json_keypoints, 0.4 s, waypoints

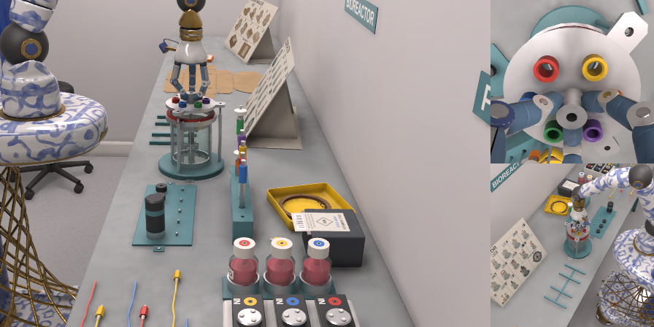R 443 138 214, -1 0 -100, 81 58 -1, 18, tips 0 -17 146, 15 9 146, -14 9 146. Base. Camera 705 -1297 668, -7 91 -41, 100 9 3
{"arm": {"points": [443.5, 138.8, 334.3, 427.0, 127.2, 214.5, 458.2, 149.5, 214.1], "thumb": [0.0, -17.3, 146.4], "index": [15.2, 8.7, 146.4], "middle": [-14.4, 8.6, 146.2]}, "base": [0.0, 0.0, 0.000]}

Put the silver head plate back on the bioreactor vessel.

{"arm": {"points": [443.3, 138.7, 328.3, 432.9, 131.4, 208.4, 452.3, 145.3, 208.2], "thumb": [0.0, 5.7, 133.4], "index": [-12.5, -8.1, 125.6], "middle": [11.8, -9.2, 126.2]}, "base": [-0.1, 0.0, 0.000]}
